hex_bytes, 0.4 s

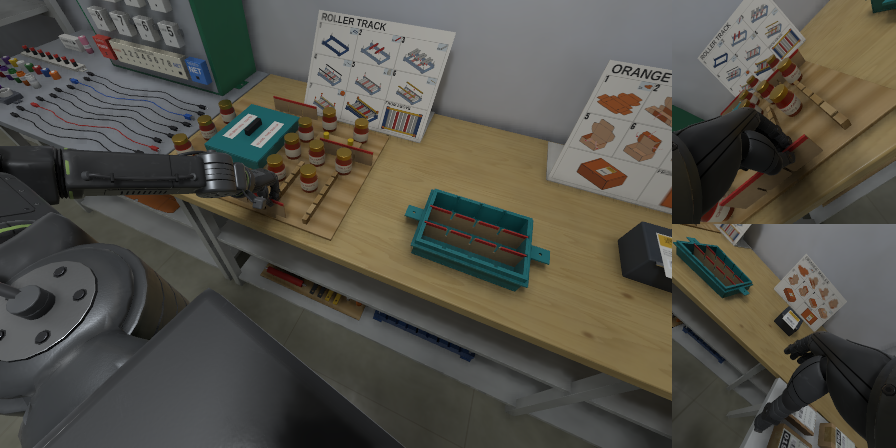R 521 342 -79, 0 100 0, 37 0 93, 81, tips 13 -10 103, 18 89 104, 3 90 105, -11 90 102, -24 88 86. L -154 527 478, 3 100 6, -43 7 -90, 0, tips 13 -35 103, 20 -43 105, 5 -44 104, -8 -34 53, -17 -33 48. Base. Head 36 52. Camera 585, 0 79 61, 100 0 0

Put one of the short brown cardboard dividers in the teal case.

8008008008008008000008008008008008008008008008008008008008008008008027D853D800800800FFF7FF7FE8127FC80D7FC8008008008018007EE7FD7FF7E4800800800800800
